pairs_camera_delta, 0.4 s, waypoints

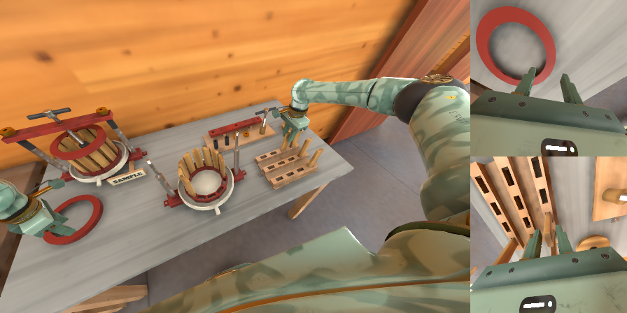R 234 -89 696, 0 63 78, -41 -71 57, 28. L -539 220 499, 0 63 77, 81 45 -37, 50. Base. Camera 1389, 0 -62 -78

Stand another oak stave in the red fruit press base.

R: position x=+0 y=+0 z=+0 rotation rx=+0.6 ry=+0.0 rz=+0.0 grip=-28 | L: position x=+0 y=+0 z=+0 | base forward=+0 left=+0 turn_left=+0.0
